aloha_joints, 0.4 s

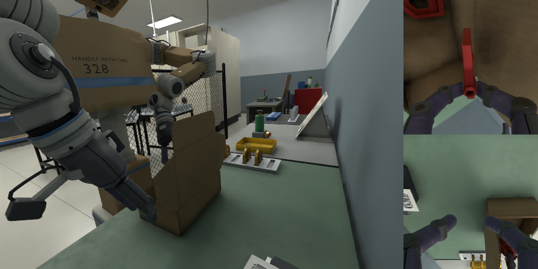R joints 91 21 -120 46 -52 41 -53, 521 -235 191, 0 42 -91, -100 0 0, 34, tips 0 -26 146, 0 25 147. L joints 76 3 -113 101 -40 -53 -14, 395 -37 152, 55 -37 -75, 82 7 57, 4, tips 0 10 144, 0 -10 145. Torso joints 678. Base. Camera 766 -368 377, -60 76 -26, 79 60 -8
[1.330, 0.051, -1.964, 1.760, -0.698, -0.925, -0.244, 0.03, 0.000, 0.010, 0.144, 0.000, -0.010, 0.145, 1.580, 0.375, -2.092, 0.805, -0.906, 0.724, -0.926, 0.27, 0.000, -0.026, 0.146, 0.000, 0.025, 0.147, 0.678, 0.000, 0.000, 0.000]

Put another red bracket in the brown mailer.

[1.258, 0.008, -2.160, 1.576, -0.360, -0.865, -0.423, 0.00, 0.000, -0.017, 0.127, 0.000, 0.029, 0.117, 1.578, 0.374, -2.092, 0.803, -0.905, 0.724, -0.926, 0.28, 0.000, -0.026, 0.146, 0.000, 0.025, 0.146, 0.679, 0.000, 0.000, 0.000]
